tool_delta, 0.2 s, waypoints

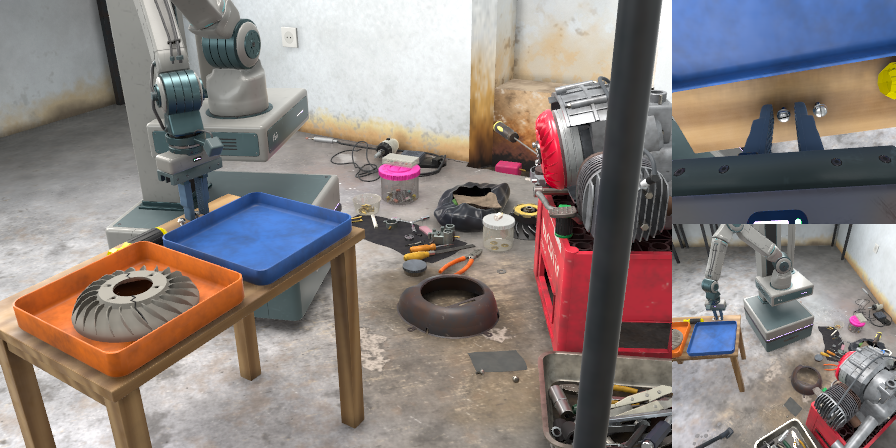R -289 512 1212, -1 100 1, -66 0 -75, 21. Base. Camera 952, -2 42 91, 100 6 0

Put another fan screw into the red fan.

R500500504 B500500500
